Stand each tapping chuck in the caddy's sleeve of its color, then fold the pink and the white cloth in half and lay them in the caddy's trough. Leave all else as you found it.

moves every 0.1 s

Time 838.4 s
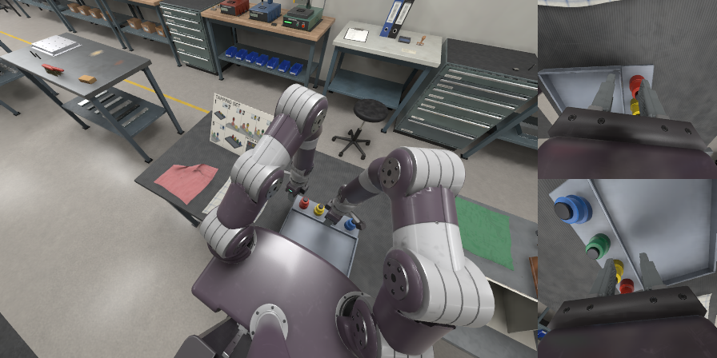C558 R561687313500600500434500425042e558564290 L527686343500600500566500575041e513562328

hold
L500500499
hold
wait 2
B500502500
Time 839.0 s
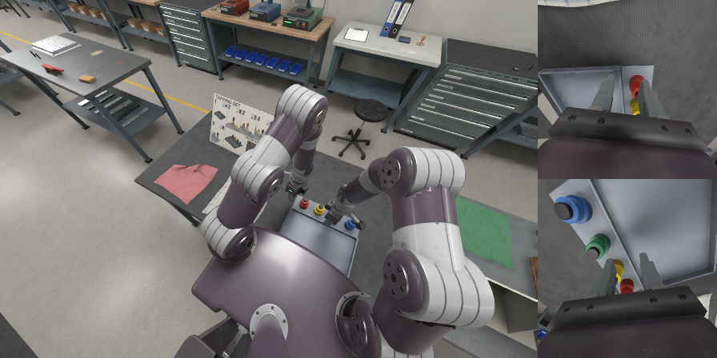C558 R561687313500600500434500425042e558564290 L527687343500600500566500575041e513562329

B498506501
B496512502
B495520503
B493527504
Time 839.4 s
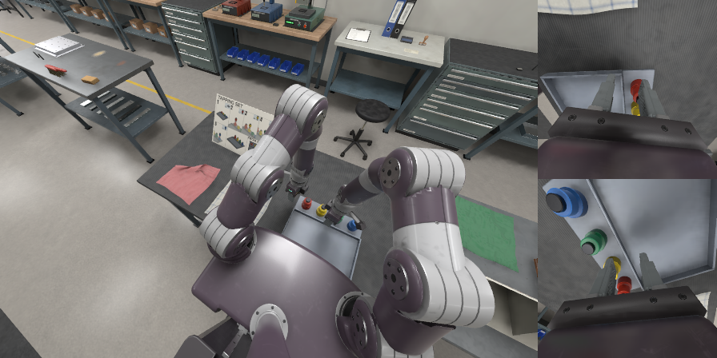C558 R560687313500600500434500425042e556564290 L526686343500600500566500575041e511562329

B491533505
B489539505
B488545506
B486551507
